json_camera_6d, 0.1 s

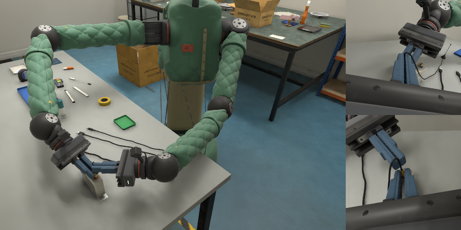R -251 183 773, 71 71 1, -48 49 -73, 7. L -232 160 750, -100 1 3, 2 -57 82, 2. Camera 689, 2 -82 -57
{"right": {"position": [-0.251, 0.183, 0.773], "rotation": [0.517, -0.511, -0.687, -0.481, 0.491, -0.727], "gripper": 0.007}, "left": {"position": [-0.232, 0.160, 0.750], "rotation": [-0.021, -0.820, -0.573, 0.021, -0.573, 0.819], "gripper": 0.002}}

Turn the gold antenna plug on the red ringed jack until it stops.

{"right": {"position": [-0.251, 0.183, 0.771], "rotation": [0.560, -0.548, -0.622, -0.337, 0.535, -0.775], "gripper": 0.022}, "left": {"position": [-0.232, 0.160, 0.750], "rotation": [-0.023, -0.819, -0.573, 0.022, -0.573, 0.819], "gripper": 0.003}}
